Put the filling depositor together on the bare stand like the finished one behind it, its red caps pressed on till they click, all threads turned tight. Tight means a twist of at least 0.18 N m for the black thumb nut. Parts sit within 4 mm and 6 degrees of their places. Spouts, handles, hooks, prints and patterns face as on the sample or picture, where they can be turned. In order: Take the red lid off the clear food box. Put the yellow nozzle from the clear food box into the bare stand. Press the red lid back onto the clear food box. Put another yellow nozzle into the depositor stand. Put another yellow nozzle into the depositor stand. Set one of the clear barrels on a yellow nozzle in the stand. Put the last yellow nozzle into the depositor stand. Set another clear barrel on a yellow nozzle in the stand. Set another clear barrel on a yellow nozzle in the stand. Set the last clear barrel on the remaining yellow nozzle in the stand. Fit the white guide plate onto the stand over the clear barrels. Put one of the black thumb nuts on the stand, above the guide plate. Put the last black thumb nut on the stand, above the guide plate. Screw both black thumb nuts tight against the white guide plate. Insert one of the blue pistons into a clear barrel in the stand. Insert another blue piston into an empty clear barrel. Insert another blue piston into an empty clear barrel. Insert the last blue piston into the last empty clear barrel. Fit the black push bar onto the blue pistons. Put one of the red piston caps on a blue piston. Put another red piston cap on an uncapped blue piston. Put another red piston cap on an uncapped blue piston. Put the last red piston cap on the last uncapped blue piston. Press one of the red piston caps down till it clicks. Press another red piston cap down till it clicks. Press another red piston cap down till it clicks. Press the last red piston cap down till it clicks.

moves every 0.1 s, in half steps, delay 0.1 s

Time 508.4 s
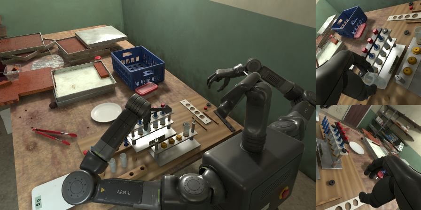C538 R579654483466594506408466517040t514520624i524575626m506575625r490540566l479539559e679647441 L491658415500600503498503400027t515475624i524434626m507432625r490459563l479460557e445644331

L610504550
L607514549l500501501
L606526547499498498500t501499500
L600546543r500500501e548506595
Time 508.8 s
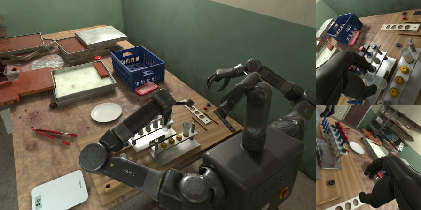C538 R580654483466594506408466517040t514520624i524575626m506575625r490540566l479539559e679647441 L516661427500600502499502400027t515475625i524434626m506432625r491459564l479461558e454642360

L589562537
L561580525
L535584515502500499500
L513558505
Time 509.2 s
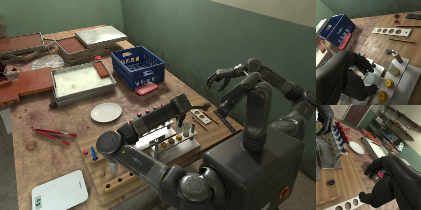C538 R580654483466594506408466517040t514520624i524575626m506575625r490540566l479539559e679647441 L529673432500600502499502400028t515475625i524434626m506432625r491459565l479461558e460646371

hold
hold
hold
L498498496
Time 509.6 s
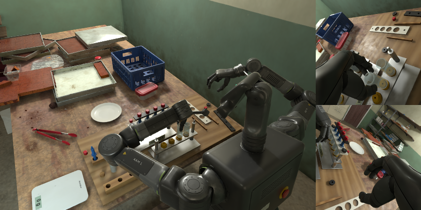C538 R580654483466594506408466517040t514520624i524575626m506575625r490540566l479539559e679647441 L530679433501600503500503400028t515475625i524434626m506432625r491459565l479461558e461650372

L499500498
L499506498496500502500
L500508500495500502500
L499510498
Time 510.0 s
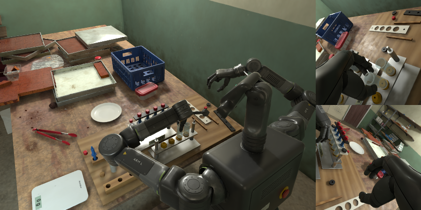C538 R580654483466594506408466517040t514520624i524575626m506575625r490540566l479539559e679647441 L530680433500600501500501400028t515475625i524434626m506432625r491459565l479461558e461651372

L499510498
L498514496
L498512496
hold
